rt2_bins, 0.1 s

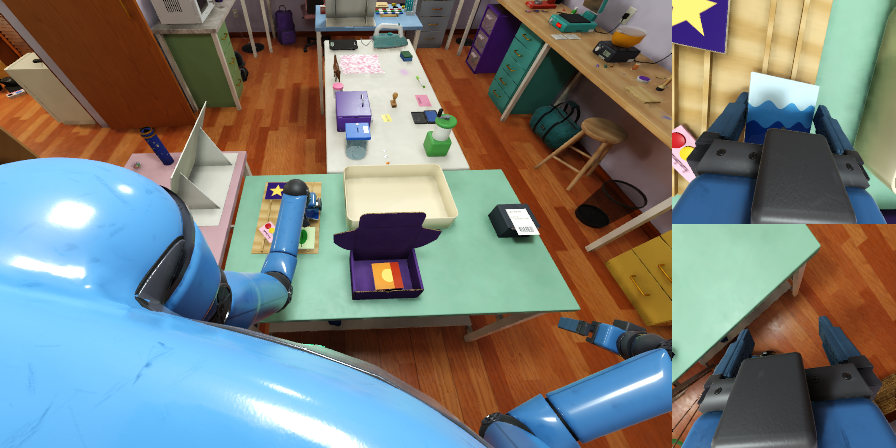R 488 -460 174, 42 0 -91, 0 -100 0, 94. L 580 421 48, 39 17 -91, 47 -88 4, 93. Base. Head 28 56. Camera 93 33 838, 49 26 -83, 47 -88 0

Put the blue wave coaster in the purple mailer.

0 128 128 128 128 128 128 0 121 126 133 130 130 129 27 128 128 128 128 128
